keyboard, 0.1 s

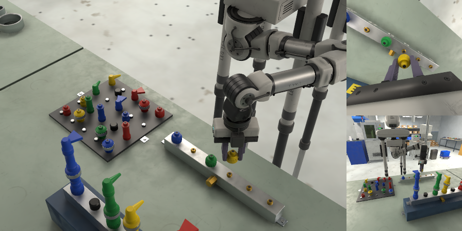R 160 847 766, 1 100 0, 100 -1 3, 31. Base. Camera 966, 0 67 74, 100 0 0

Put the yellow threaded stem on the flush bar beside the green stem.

> f11 x30
